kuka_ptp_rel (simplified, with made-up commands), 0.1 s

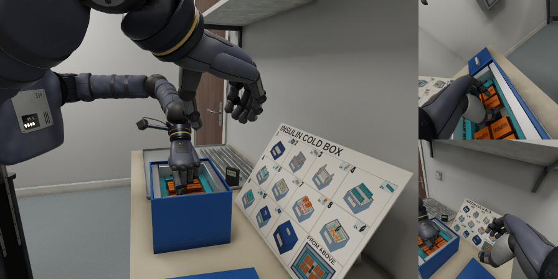R joints 94 35 -45 34 101 -89 -29, 685 -309 370, -5 47 -88, 78 57 26, 44, tips 15 17 124, 21 76 125, 4 76 125, -13 76 121, -27 79 109. L joints 92 19 -101 84 98 -41 -7, 564 -62 111, 0 -3 -100, -36 93 -3, 17, tips 15 -26 124, 15 -71 125, 6 -45 63, -10 -43 56, -22 -42 51. Torso joints 709. Base. Camera 723 -671 435, -12 95 -27, 99 13 2

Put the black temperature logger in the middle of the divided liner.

R: PTP_REL {A1 -0.04, A2 0.06, A3 0.01, A4 0.17, A5 0.01, A6 0.02, A7 0.10}
R: GRIP(43.3)
L: PTP_REL {A1 0.62, A2 0.20, A3 0.69, A4 -0.09, A5 0.71, A6 -0.99, A7 -0.38}
L: GRIP(30.8)
L: SET_thumb({thumb_x 0.0, thumb_y 9.0, thumb_z 0.0})
L: SET_index({index_x 0.0, index_y -8.1, index_z 0.0})
L: SET_middle({middle_x 0.0, middle_y 0.0, middle_z 4.0})
L: SET_ring({ring_x 0.0, ring_y 1.0, ring_z 2.0})
